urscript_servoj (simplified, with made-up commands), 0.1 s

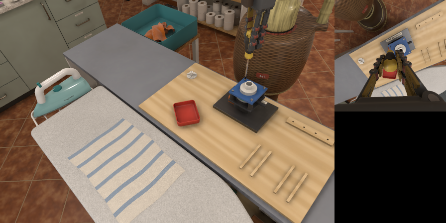R joints 7 -9 24 103 0 62 39, 476 -48 286, 0 1 -100, 72 69 0, 31. Torso joints 243. Camera 1192 33 747, -56 -35 -75, -41 90 -12
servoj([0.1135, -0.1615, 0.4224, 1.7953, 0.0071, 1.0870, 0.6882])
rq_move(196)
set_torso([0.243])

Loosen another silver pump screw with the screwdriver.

servoj([0.1118, -0.1605, 0.4251, 1.7967, 0.0031, 1.0852, 0.1305])
rq_move(213)
